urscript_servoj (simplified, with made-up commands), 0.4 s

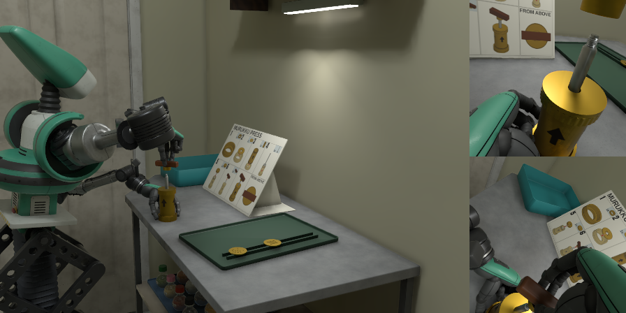R joints 138 67 -112 137 -88 58 -147, 390 -111 1052, 0 0 -100, 77 64 0, 15, tips 15 31 124, 24 62 125, 7 61 125, -10 42 56, -22 42 51. L joints 22 25 -48 122 27 -53 64, 388 -109 866, -15 -72 -68, -98 20 0, 39, tips 12 -10 124, 15 -83 125, 6 -45 63, -10 -43 56, -22 -42 50. Torso joints 237. Base. Camera -364 -1594 1424, 56 80 -21, 82 -57 0
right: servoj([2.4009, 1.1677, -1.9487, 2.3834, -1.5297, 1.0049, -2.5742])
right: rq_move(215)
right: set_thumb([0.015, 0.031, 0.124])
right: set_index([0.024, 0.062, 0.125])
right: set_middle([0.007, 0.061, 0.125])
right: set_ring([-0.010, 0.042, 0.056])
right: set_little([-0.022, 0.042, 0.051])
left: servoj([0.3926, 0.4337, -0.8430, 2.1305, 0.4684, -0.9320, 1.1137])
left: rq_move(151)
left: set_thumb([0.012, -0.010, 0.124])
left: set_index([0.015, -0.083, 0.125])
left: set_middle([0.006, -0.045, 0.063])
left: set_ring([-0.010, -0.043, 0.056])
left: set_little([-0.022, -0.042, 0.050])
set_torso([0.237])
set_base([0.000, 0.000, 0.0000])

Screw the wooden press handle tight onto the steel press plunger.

right: servoj([2.3683, 1.1125, -1.9437, 2.3102, -1.5327, 0.9841, -2.5917])
right: rq_move(254)
right: set_thumb([0.019, 0.058, 0.114])
right: set_index([0.022, 0.048, 0.120])
right: set_middle([0.005, 0.049, 0.119])
right: set_ring([-0.011, 0.043, 0.056])
left: servoj([0.4371, 0.4324, -0.8251, 2.0740, 0.5310, -0.9133, 1.0769])
left: rq_move(192)
left: set_thumb([0.013, -0.034, 0.121])
left: set_index([0.017, -0.059, 0.122])
left: set_middle([0.006, -0.046, 0.063])
left: set_little([-0.022, -0.041, 0.051])
set_base([-0.021, -0.005, 0.0001])
